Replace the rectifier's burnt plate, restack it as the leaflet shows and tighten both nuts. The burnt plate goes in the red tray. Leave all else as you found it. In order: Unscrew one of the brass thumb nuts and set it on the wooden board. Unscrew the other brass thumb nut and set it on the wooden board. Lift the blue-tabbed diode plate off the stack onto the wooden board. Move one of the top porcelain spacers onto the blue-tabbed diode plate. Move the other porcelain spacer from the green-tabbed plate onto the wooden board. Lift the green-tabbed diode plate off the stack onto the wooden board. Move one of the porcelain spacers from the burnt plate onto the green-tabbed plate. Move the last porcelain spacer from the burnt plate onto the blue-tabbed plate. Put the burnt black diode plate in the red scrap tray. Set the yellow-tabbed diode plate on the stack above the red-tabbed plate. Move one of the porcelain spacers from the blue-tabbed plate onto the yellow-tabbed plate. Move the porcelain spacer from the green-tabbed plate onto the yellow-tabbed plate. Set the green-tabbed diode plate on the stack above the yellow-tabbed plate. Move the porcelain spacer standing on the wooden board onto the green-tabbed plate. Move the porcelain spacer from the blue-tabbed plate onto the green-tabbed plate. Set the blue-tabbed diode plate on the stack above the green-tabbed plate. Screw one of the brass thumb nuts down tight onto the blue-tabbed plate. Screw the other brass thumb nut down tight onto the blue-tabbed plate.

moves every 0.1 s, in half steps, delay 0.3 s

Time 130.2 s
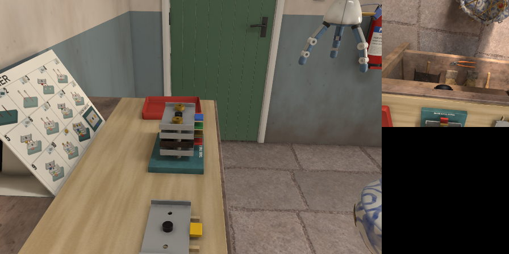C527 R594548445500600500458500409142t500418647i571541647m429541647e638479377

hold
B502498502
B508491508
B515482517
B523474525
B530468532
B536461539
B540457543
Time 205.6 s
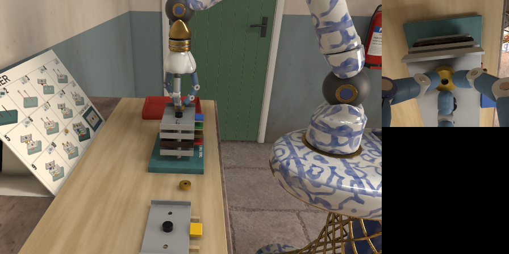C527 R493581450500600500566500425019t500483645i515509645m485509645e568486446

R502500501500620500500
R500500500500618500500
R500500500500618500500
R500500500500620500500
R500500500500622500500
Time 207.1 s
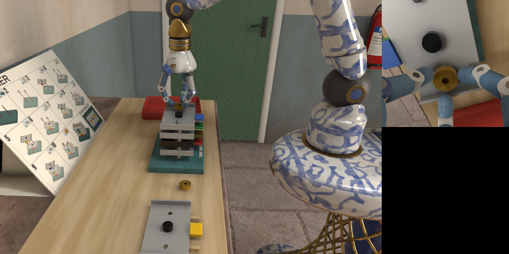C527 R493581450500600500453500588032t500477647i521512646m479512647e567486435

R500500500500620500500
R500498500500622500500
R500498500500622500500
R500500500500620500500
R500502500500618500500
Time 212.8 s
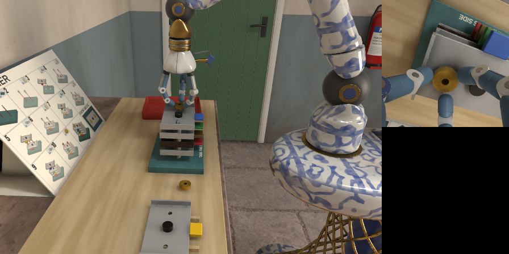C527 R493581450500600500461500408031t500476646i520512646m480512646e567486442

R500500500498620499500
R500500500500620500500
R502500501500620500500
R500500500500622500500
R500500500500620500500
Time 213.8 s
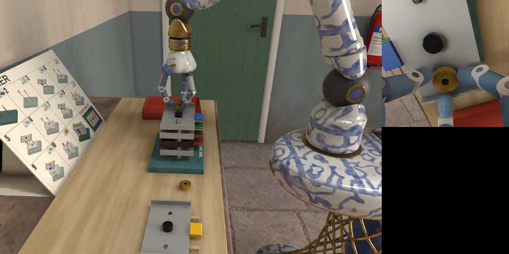C527 R493581450500600500452500588031t500476646i520512646m480512646e566486436

R500500500500620500500
R502498501500620500500
R501498498500620500500
R500500500500620500500
R500500500500622500500
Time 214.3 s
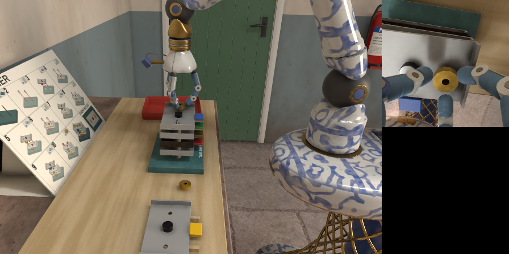C527 R493581450500600500549500587031t500476646i520512646m480512646e566487432

R500500500500612500500
R500500500500570500500
R500500500500526500500
hold
hold
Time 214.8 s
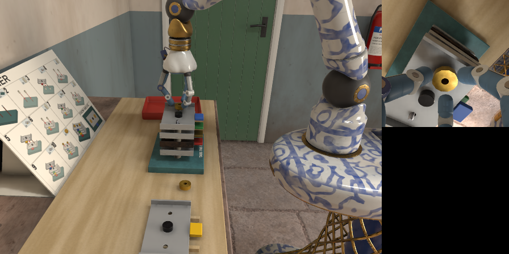C527 R493581450500600500599500489031t500476646i520512646m480512646e565487427

R500506500t500502500i498499500m502499500
R500512500500492500500t500504500i497498500m504497500
R500508500500450500500t500504500i497498500
R500502500502404501500t500499500i496498500m504498500
R501500503502386501500t500503498i495497497m506498497
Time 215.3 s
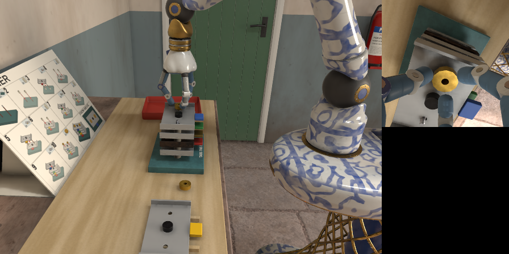C527 R493582450500600500599500485029t500477646i519511646m481512646e564488427

R499500502500382500500t500509496i489492494m512494494
R498500499500378500500t500516493i484487489m518491489
R498498499500378500500m517491490
R500498500500378500500t500513494
R500498500500380500500i485487491m516490491
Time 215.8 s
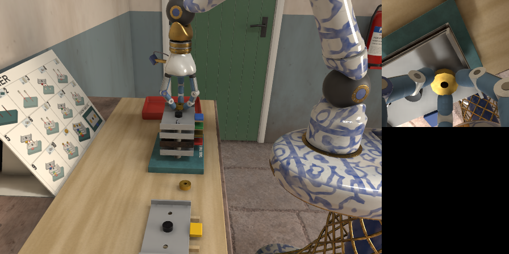C527 R493583450500600500573500568024t500479646i516511646m484510646e565487432

R500498500500380500500
R501498498500380500500
R501498498500380500500
R501498498500378500500
R501498498500380500500i485486490
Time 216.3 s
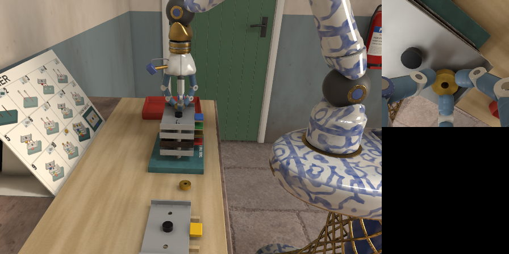C527 R493583450500600500469500595023t500480646i516511646m485510646e566486436

R501498498500380500500
R501498498501378498500
R501498498501378498500
R501498498500378500500
R503498499500380500500
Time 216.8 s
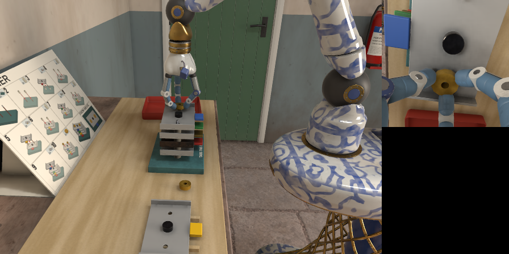C527 R493583450500600500403500525023t500480646i516511646m485510646e566486439

R503498499500380500500
R503498499500380500500
R502498501500380500500i486485490m515489491
R502498501500380500500
R502498501500382500500
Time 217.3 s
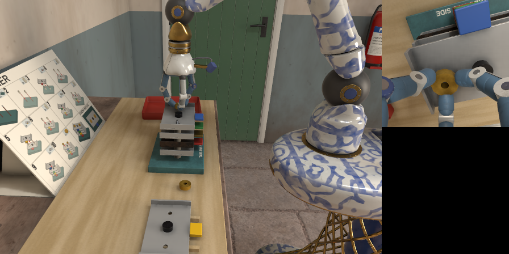C527 R493583450500600500444500417023t500480646i516511645m484510646e567486444

R502498501502378501500
R502498501502380501500
R501498503500390500500
R499500502500432500500
R499498502500476500500
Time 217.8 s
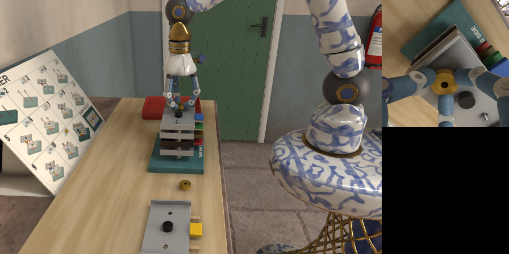C527 R493583450500600500552500414023t500480646i517510645m485510646e568487447

R499498502
R499500502500500500500
R499498502t500511496i488490494m511492494
R499492502t500504499i496496498m504497498
R499488502500510500500t500499500i501500500m499500500
